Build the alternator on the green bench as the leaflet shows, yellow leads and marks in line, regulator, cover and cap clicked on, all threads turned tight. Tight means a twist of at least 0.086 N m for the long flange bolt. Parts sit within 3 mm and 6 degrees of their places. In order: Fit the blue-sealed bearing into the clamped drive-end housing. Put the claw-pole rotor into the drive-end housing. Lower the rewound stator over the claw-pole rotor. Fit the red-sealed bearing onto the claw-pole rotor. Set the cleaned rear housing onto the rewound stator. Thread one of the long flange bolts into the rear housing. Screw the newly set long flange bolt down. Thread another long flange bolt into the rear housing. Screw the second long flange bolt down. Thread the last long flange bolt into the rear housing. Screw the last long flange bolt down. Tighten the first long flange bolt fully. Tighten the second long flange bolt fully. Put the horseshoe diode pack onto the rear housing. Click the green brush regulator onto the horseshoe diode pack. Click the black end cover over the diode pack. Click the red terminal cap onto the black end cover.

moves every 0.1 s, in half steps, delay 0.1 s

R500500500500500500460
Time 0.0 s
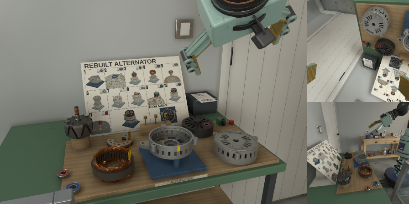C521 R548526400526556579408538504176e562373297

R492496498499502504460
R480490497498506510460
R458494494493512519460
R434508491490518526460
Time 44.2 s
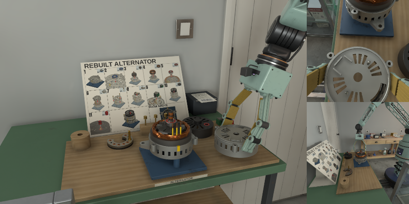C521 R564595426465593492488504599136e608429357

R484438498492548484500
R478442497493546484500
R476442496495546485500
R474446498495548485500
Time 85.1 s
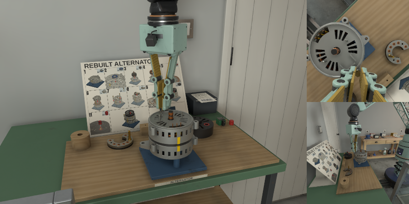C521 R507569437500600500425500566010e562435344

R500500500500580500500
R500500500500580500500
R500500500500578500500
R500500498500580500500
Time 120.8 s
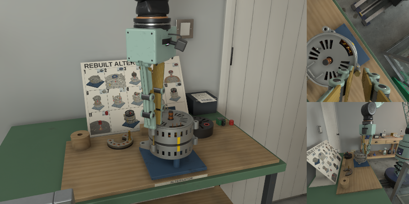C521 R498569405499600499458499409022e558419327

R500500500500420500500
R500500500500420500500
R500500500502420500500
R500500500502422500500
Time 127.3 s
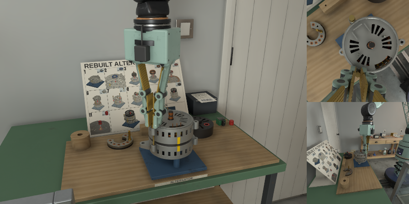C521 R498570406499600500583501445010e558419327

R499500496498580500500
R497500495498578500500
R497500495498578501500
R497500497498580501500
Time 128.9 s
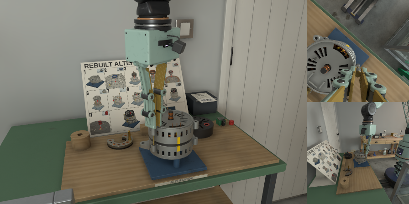C521 R499570405499600500433499426010e558419327

hold
R498500500
hold
hold
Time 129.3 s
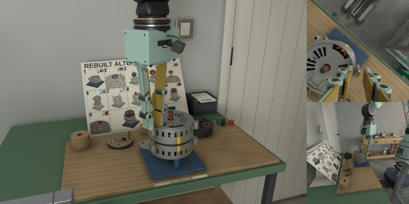C521 R498570405499600500433499426026e557419327

R500496500500498500500
R500482500500494500500
R501466504500482500500
R504448519500458500500
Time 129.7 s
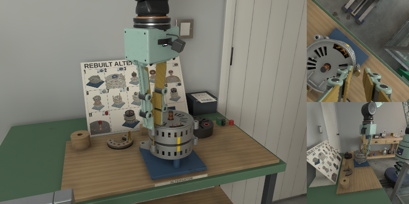C521 R498568405499600500434499425026e558419326

R508444537500438500500
R511456556500430500500
R513472569500428500500
R513490577500428500500
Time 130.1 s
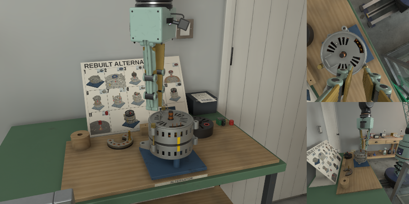C521 R500557413499600500470500405026e561418327

R514500579500428500500
R514510579502428500500
R514516579502428499500
R515520577504428501500
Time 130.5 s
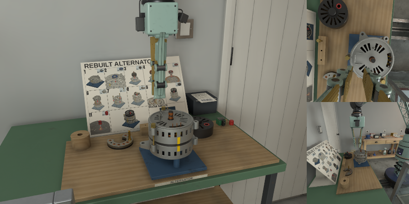C521 R503556430499600499525499403026e562427338

R512528579504426501500
R514532579504426501500
R513538577504426501500
R515540574504424501500
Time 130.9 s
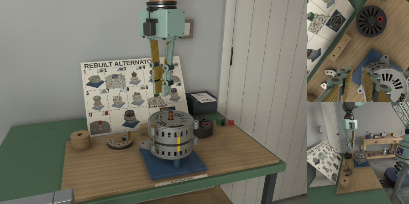C521 R506561446500600498573499432026e562442350

R512546571504424501500
R509554566504426501500
R509558556504432501500
R508556543504438501500
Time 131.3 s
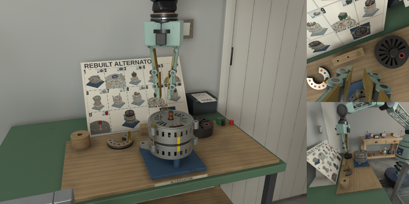C521 R509570461500600498599500483026e562460361

R504550528504450501500
R501540515504464501500
R499524504502480500500
hold
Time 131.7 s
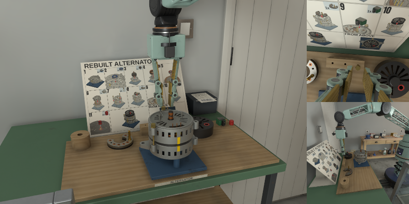C521 R510581468500600499598500522026e562472366

hold
hold
R500510502502500500500
R499522504
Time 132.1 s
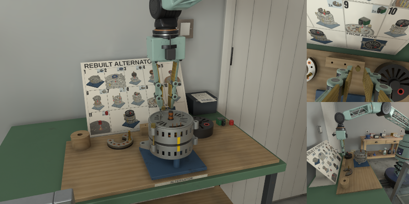C521 R510582468500600499597500525026e562472366

R499528504502502500500
R500528502
R500524500
R500520500
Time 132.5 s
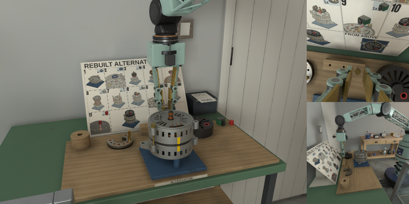C521 R510587469500600500597500524026e562474366

R500512500
hold
hold
hold
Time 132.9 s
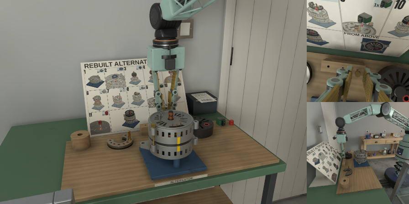C521 R510590469500600500597500524026e561475367

R500500500500500500474
hold
hold
hold
hold
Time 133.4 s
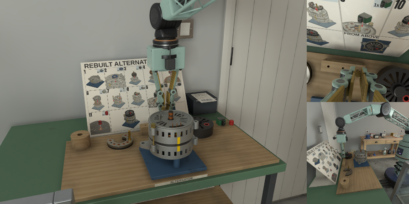C521 R510590469500600500597500524011e561474367

hold
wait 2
R500484500
R500464500500498500500
R500444500500490500500
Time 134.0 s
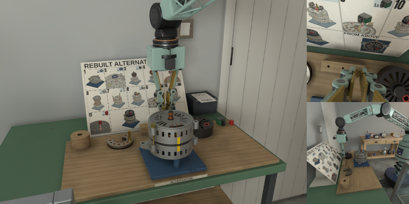C521 R510589469500600501597500524010e562474366

R500436498500480498500
R501432494499456498500
R503432488499432498500
R507434481498422500500
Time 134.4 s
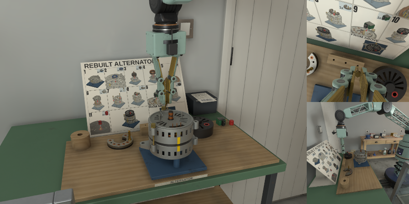C521 R510575468500600501591500542010e562467364

R510436474498420500500
R512442466498420500500
R514448460499420498500
R517452453499420498500
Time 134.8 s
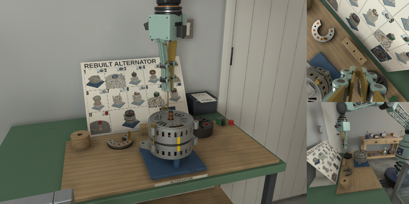C521 R512562463499600501550499587010e565454359

R519456447497420497500
R521462445496420499500
R520468443496420499500
R523474440497420497500
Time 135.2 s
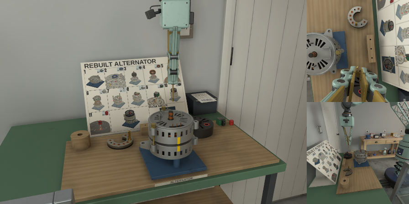C521 R516552452500600502490498599010e569437349

R523478438497420497500
R523482436497420497500
R523486436496422499500
R523490436496422499500
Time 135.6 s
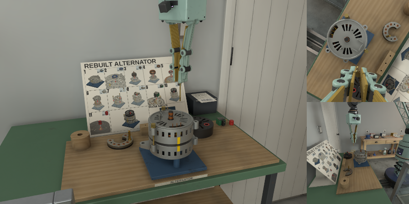C521 R521548438500600501434499575010e572422339

R523498436496420499500
R523502436496420499500
R523508440497424497500
R519514445496428499500
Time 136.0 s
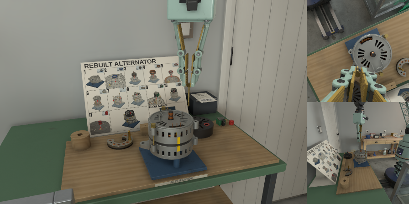C521 R526547424500600501403499523010e577411329

R514520456496440499500
R508520473496456499500
R503518488498472500500
R501510496498488500500
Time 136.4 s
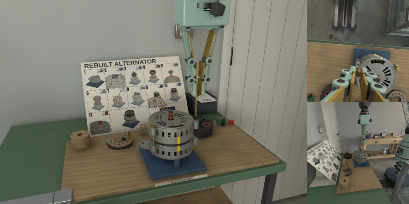C521 R529551414500600500403500477010e578406325

hold
hold
hold
R500512500
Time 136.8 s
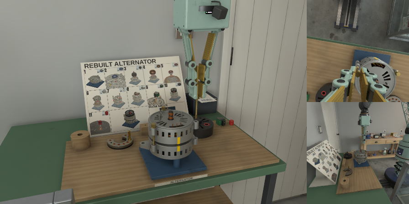C521 R529552413500600499404500472010e578407325

R500526502
R500538502
R502540500
R500542500
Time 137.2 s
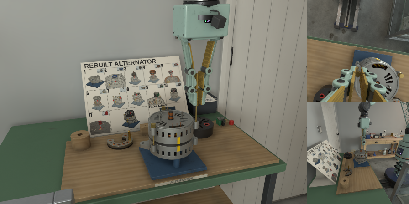C521 R529558414500600499404500472010e577409328

R500540500
R500534500
R500526500
R500520500
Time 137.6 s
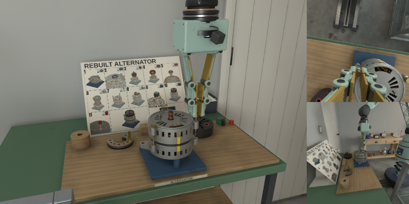C521 R529566414500600499404500472010e575412331

R500518500
R500510498
hold
hold
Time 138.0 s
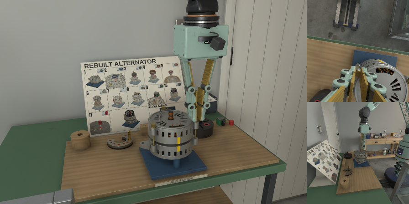C521 R529569414500600500404500472010e575414332

R500502500500534498500
R500502500500568498500
R500502500500580500500
R500502500500582500500
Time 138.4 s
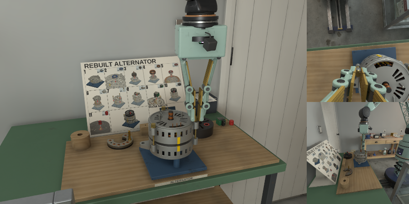C521 R529569414501600500400501505010e574414331

R500502500500580500500
R500502500500580500500
R500502500500580500500
R500502500500580498500
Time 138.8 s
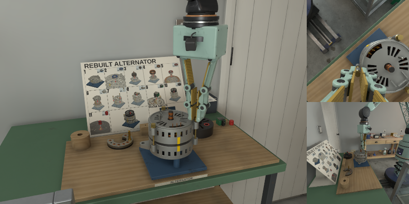C521 R529569414500600500422500563010e575414332

R500502500500580498500
R500502500500582500500
R500502500500580500500
R500502498500580500500
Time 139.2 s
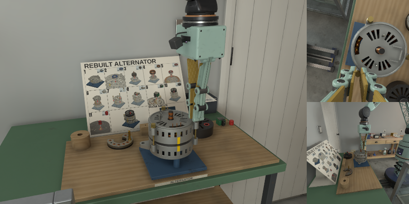C521 R529569414500600500474500597010e574414331

R500502498500580500500
R500502498500580500500
R500502498500582500500
R500502498500582500500
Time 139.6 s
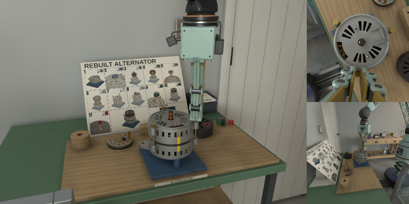C521 R529569414500600500535500594010e574413331

R500502498498580500500
R500502498498580500500
R500502498500580500500
R500502498500580500500
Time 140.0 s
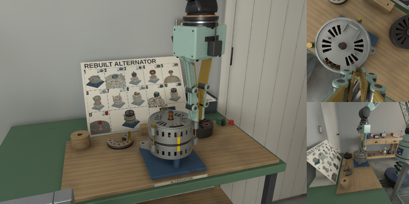C521 R529569414500600500583500555010e574414331

R500502498498580500500
R500502498498580500500
R500502498500582500500
R500502498500582500500
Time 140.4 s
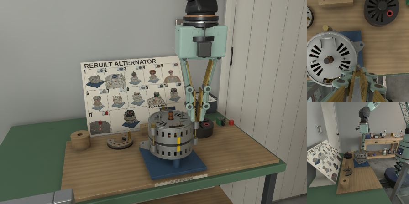C521 R529569414500600500600500496010e574414332

R500502498498580500500
R500502498498580500500
R499502498500580500500
R499502498500580500500
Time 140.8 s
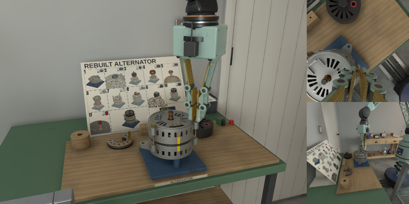C521 R530569414500600500579500438010e574414332

R499502498500580500500
R500502498500580500500
R500502498500580500500
R498502500498582500500
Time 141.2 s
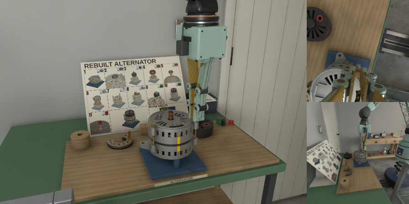C521 R530569414500600500528500404010e574413331

R498502500498582500500
R498502500500580500500
R499502498502580500500
R498502500500580500500
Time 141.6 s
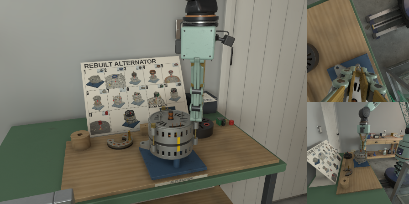C521 R530569414500600500466500406010e574414332

R500502500500580500500
R500502500500562500500
R498502500500528500500
R498502500500506500500
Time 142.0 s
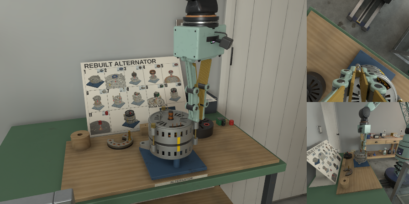C521 R530569414500600500424500435010e574414332

hold
hold
R500502500500500500511
hold
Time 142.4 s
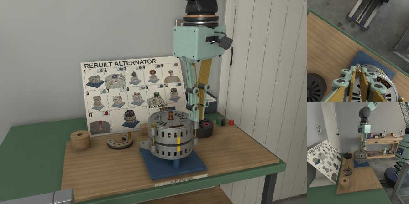C521 R530569414500600500424500435010e574414331

hold
hold
hold
hold
R500500500500480500500
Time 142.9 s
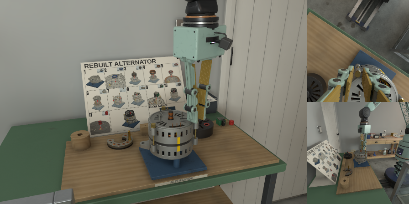C521 R529570414500600500424500435022e574414331

R500498500500448500500
R500498500500426500500
R500498500498420500500
R500500502498420500500
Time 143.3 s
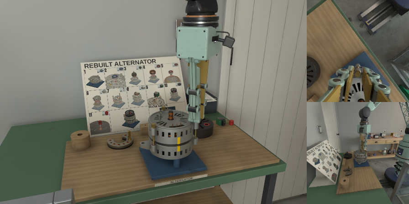C521 R530569414500600500457500410022e574413331

R500500502500420502500
R500500500500420502500
R500498500500420500500
R498500500500420500500
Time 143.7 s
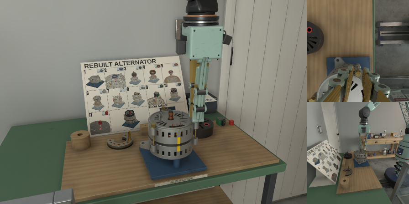C521 R529569414500600500517500401022e575414332

R500500500500420500500
R500500500500420500500
R500500500500420500500
R500500500500420500500
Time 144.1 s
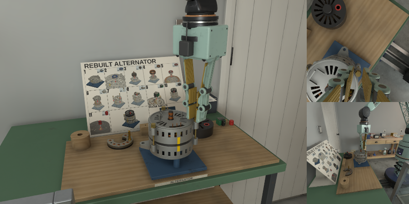C521 R529569414500600500571500430022e574414332

R500500500500420500500
R500500500498420500500
R500500500498422500500
R500502500500422502500
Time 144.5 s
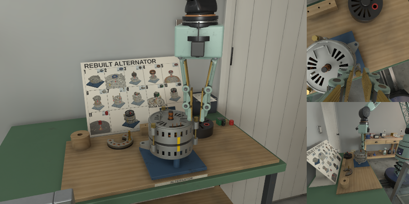C521 R529569414501600500599499485022e574414332

R500500498500420502500
R500500500500420500500
R500500500500420500500
R500500500500420500500
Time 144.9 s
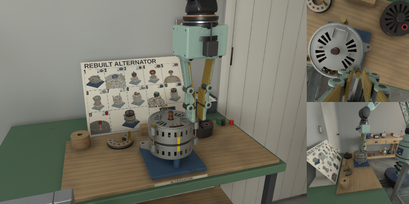C521 R529569414500600500590500544022e574414332

R502500500500420500500
R500500500500420500500
R500500500500420500500
R500500500500420500500
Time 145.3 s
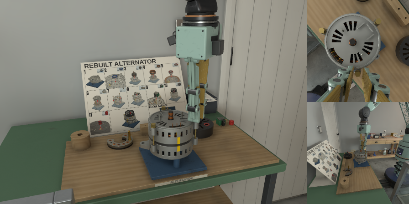C521 R529569414500600500547500588022e574414332

R500500500500420500500
R500500500500420500500
R500500500500420502500
R500500500500422502500
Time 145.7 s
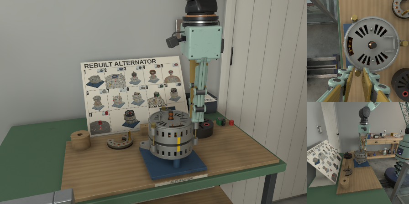C521 R529569414500600500486500599022e574414331

R500500500500422500500
R498500500500420500500
R500500500500420500500
R502500500500420500500
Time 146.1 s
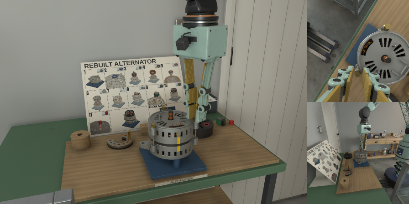C521 R529569414500600500432500573022e574414332

R500500500500422500500
R500500502500446500500
R500500500500478500500
hold
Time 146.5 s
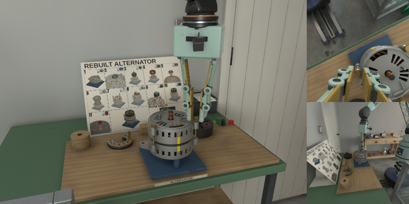C521 R529569414500600500406500533022e574414331

hold
R500500500500500500478
hold
hold
hold
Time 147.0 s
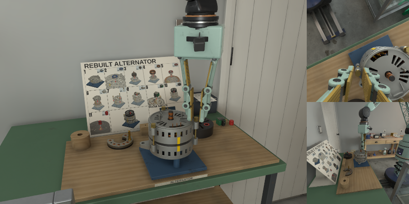C521 R529569414500600500406500533018e574414331

hold
hold
R500500500500502500500
R500500500500526500500
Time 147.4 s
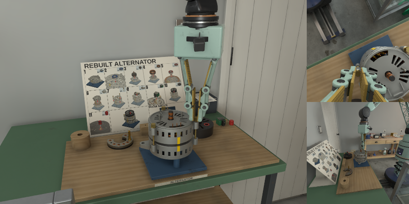C521 R529569414500600500406500533010e574414331

R500500500500558500500
R500500500500576500500
R500500500500580500500
R500500500500580500500
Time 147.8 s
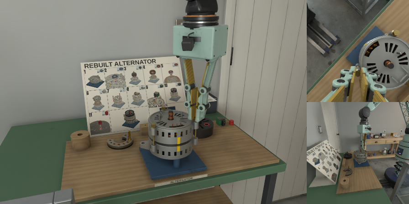C521 R529569414500600500429500571010e574414331

R500500500500578500500
R500500500500580500500
R498500500500580500500
R498500500500580500500
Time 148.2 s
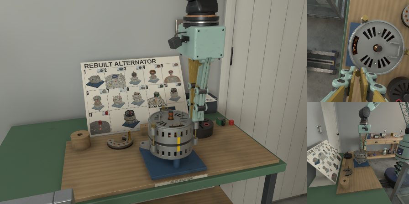C521 R530569414500600500484500599010e575414332

R500500500500580500500
R500500502500580500500
R500500502500580498500
R498500501500580498500
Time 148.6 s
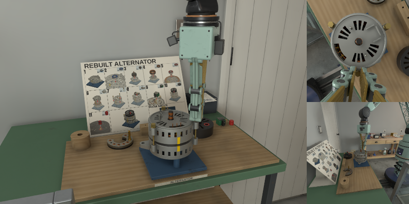C521 R529569414500600500544500590010e575414332

R498500500500580500500
R500500500500578502500
R500500500502578500500
R500500502500580500500
